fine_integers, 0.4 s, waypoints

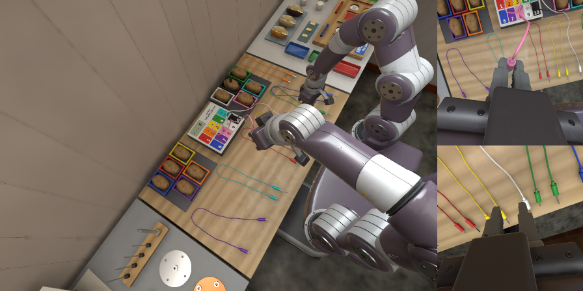R 304 -256 124, -9 4 -100, -28 -96 -1, 26. L 365 95 430, 45 -13 -88, -40 -92 -7, 11. Base. Camera 247 344 1017, 30 -26 -92, -83 -54 -12
30438,-25590,12361,-30819,4372,1465,2555,36544,9471,42992,29488,-6380,7569,1118,0,0,0

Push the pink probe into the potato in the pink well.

27327,-28455,11427,-30025,6696,3258,2555,34661,-5756,45392,26425,-11267,7689,0,-14,-8,-2
